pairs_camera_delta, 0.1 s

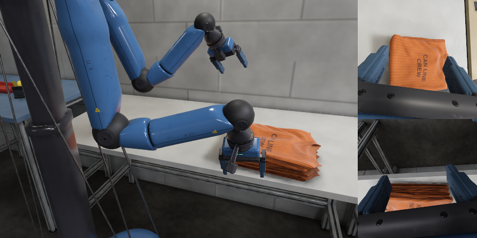R 190 150 754, 22 71 66, -94 -1 33, 94. L 220 -213 1038, 58 55 60, 77 -12 -63, 94. Base. Camera 599, -3 -92 -40

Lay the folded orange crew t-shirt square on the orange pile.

R: position x=+14 y=+15 z=-20 rotation rx=+1.0 ry=-1.0 rz=+0.5 | L: position x=-8 y=-11 z=-12 rotation rx=+1.2 ry=-0.3 rz=-1.9 | base forward=+0 left=+0 turn_left=+0.0
